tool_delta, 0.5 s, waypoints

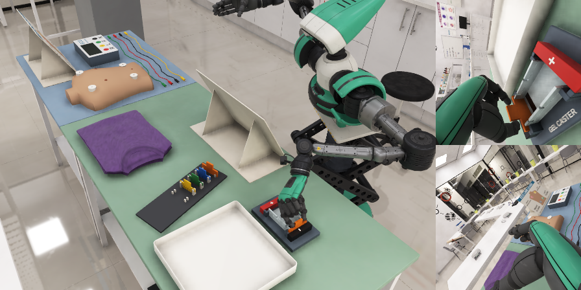R 40 536 1521, -59 24 -77, -80 -2 60, 96, tips 15 -12 123, 21 106 124, 4 106 125, -13 107 122, -28 104 102. L 249 923 793, 35 78 -52, 83 0 56, 20, tips 15 -22 124, 15 -70 126, 6 -45 63, -10 -42 56, -22 -41 52. Base. Camera 987, 0 62 78, 100 -1 0

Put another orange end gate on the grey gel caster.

R500500500 L500500500500500500513t500509500i500490500m500501511r500502507l501503507 B500500500
